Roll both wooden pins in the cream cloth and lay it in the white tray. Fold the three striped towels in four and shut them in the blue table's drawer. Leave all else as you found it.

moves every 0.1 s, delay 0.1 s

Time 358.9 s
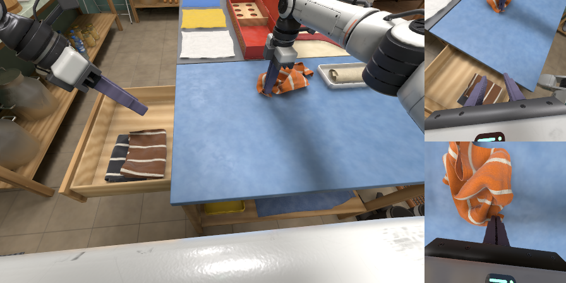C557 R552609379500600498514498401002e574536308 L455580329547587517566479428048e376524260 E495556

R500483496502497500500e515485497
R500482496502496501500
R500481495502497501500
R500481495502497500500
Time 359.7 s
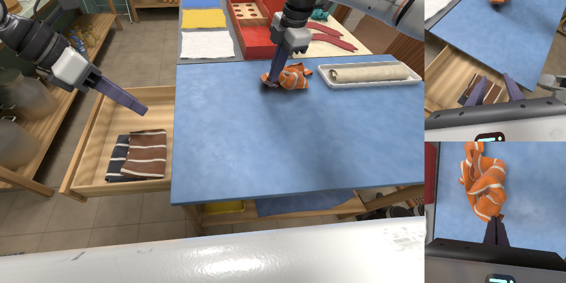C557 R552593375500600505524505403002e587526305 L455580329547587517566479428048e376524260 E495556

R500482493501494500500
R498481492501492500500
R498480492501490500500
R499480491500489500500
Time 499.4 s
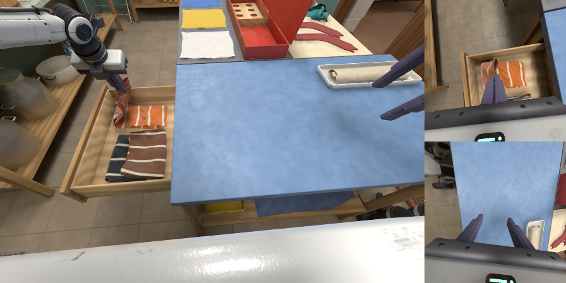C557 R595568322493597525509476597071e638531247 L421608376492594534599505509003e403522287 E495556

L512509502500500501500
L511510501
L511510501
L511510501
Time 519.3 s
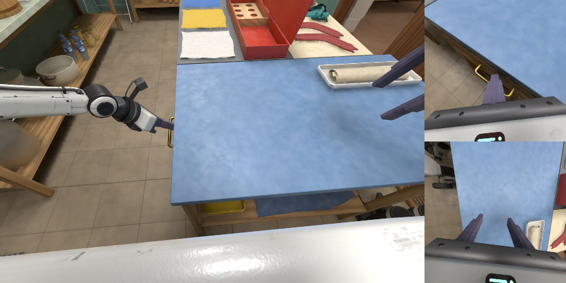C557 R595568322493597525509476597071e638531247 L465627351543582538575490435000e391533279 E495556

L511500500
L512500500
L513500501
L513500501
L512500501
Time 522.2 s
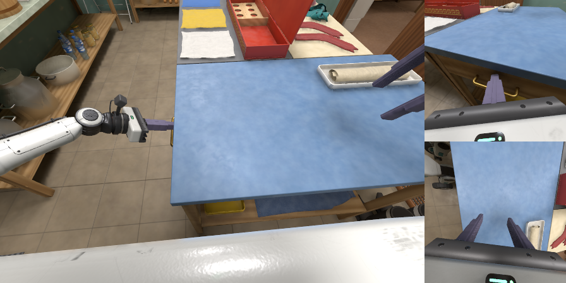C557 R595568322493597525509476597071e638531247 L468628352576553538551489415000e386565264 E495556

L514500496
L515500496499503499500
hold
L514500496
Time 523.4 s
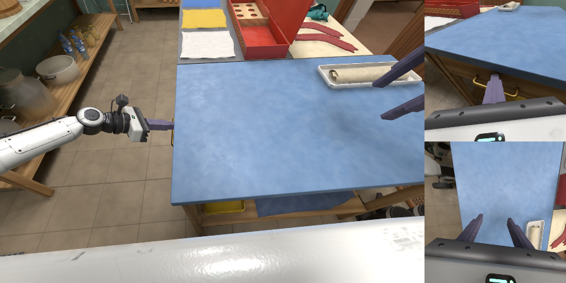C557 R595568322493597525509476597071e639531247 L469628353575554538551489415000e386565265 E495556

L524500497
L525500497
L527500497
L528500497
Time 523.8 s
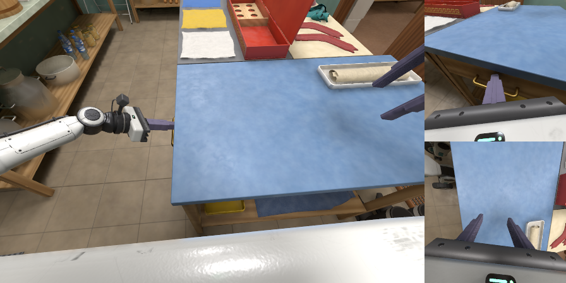C557 R595568322493597525509476597071e639531247 L469628353575554538551489415000e387565265 E495556

L529500497
L530500497
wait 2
L526499496
L522499496
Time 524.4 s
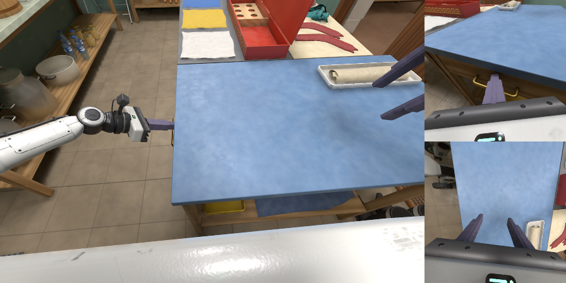C556 R595568322493597525509476597071e639531247 L469628353575554538552489415000e386564265 E495556

L517498495
L511497494e502500502
L504496493
L497495491
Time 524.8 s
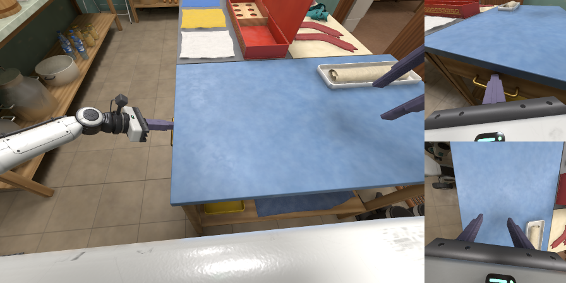C557 R595568322493597525509476597071e639531247 L468628352575554538551489415000e386564264 E495556

R499500499 L488496492
L481498496
L481497497
L483497496500500500500
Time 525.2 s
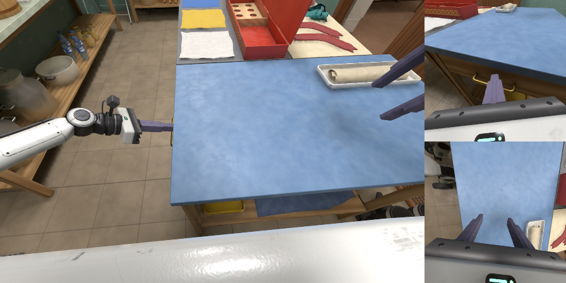C557 R594568322493597525509476597071e638531247 L463627349577553536549488414000e382564260 E495556

R501500500 L484497497
R501500500 L487497497500500500510
L487496497500500500509
L487495496500500500517
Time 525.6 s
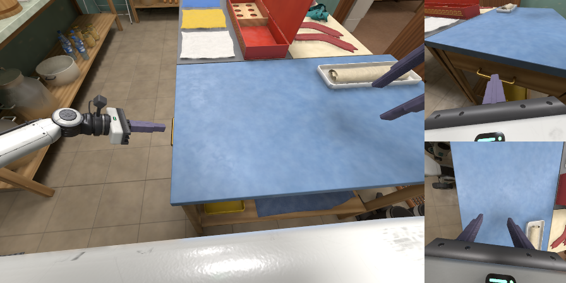C557 R594568322493597525509476597071e638531247 L456625348576553536549488414000e380563257 E495556

L487494495499500501500
L487493495499500502516e493489496
L487492495499500502500e493489496
L486491495499500502515e493490494
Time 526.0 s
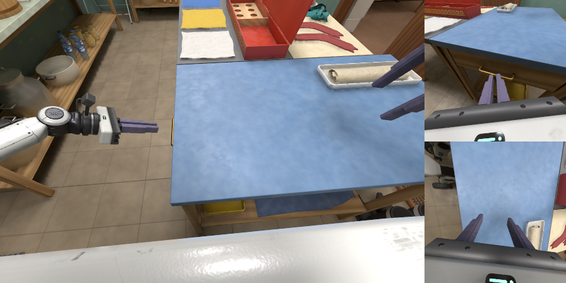C557 R594568322493597525509476597071e638531247 L450622346575555536550488414025e376559254 E495556

L487491494499501502500e493489493
L488490494499501502508
L489490493498500503500
L490489493498500503509
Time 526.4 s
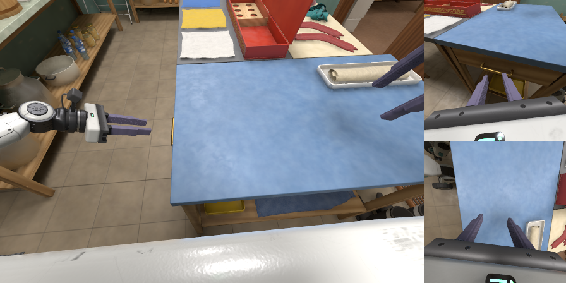C557 R594568322493597525509476597071e638531247 L444618343574558535550488414041e373554251 E495556

L491489494499500503500
L492489494499500503506
L494488492499500503500
L494486492499500503506
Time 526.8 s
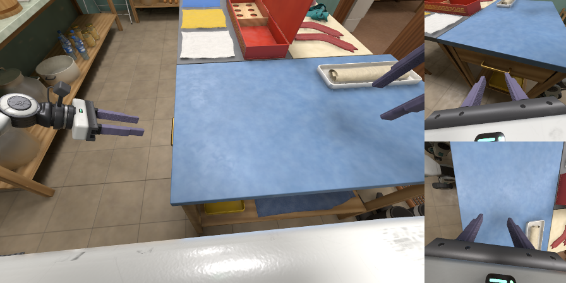C557 R594568322493597525509476597071e638531247 L441613340571562534550489414056e371549248 E495556

L494484491498500504500
L494483490498500505507
L495481488499500505500
L496480488499500505506
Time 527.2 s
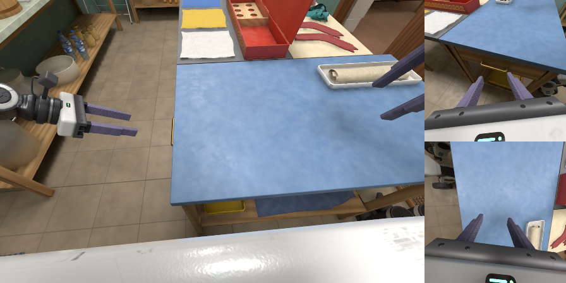C557 R594568322493597525509476597071e638531247 L438606336567567533551490415069e369545245 E495556

L496480488498500506500
L495479487498500506506
L496479487498500505500
L496480488498500505506
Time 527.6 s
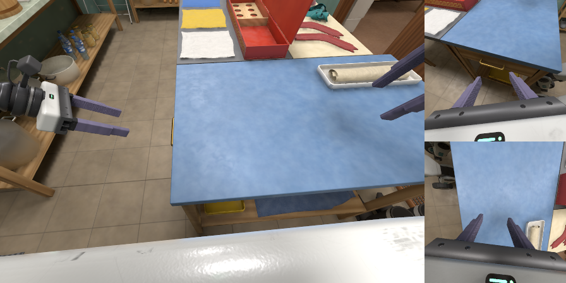C557 R594568322493597525509476597071e638531247 L436596330560574531553493415081e367540239 E495556

L496481489498500506500
L497482489498499505506
L498484490499500504500
L498486491499500504507
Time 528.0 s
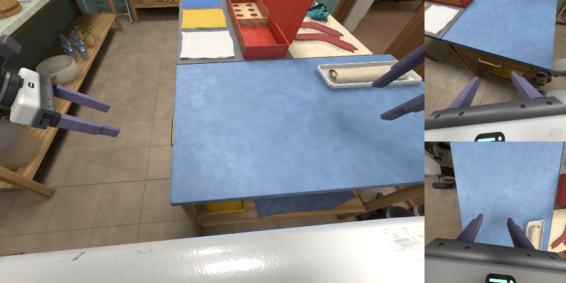C557 R594568322493597525509476597071e638531247 L434589325554579530554495416093e366537237 E495556

L498488493499500503500
L498491495499500502500
hold
L500499499500500501500
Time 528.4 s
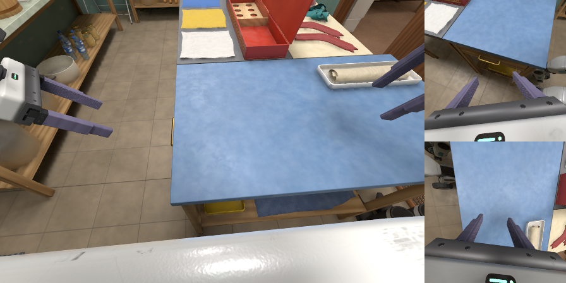C557 R594568322493597525509476597071e638531247 L433583322550582529554497416100e366536236 E495556

hold
hold
hold
hold
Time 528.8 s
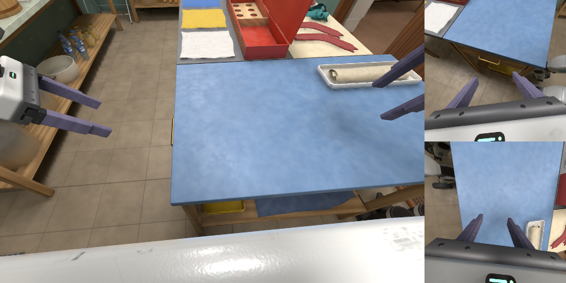C557 R594568322493597525509476597071e638531247 L434583322549582529554497416100e366536236 E495556

hold
hold
hold
hold
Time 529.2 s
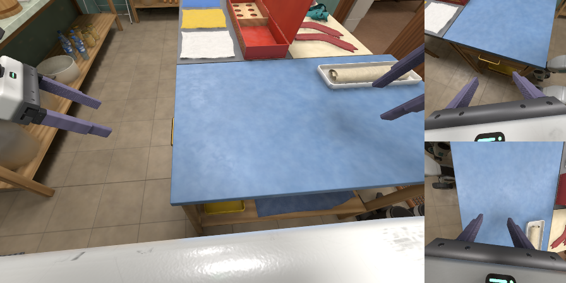C557 R594568322493597525509476597071e638531247 L434583322549582529554497416100e366536236 E495556

hold
hold
hold
hold
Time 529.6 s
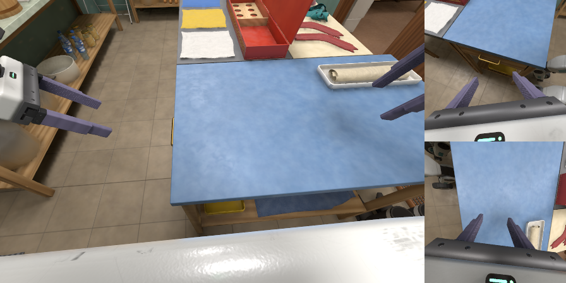C557 R594568322493597525509476597071e638531247 L434583322549582529554497416100e366536236 E495556

done
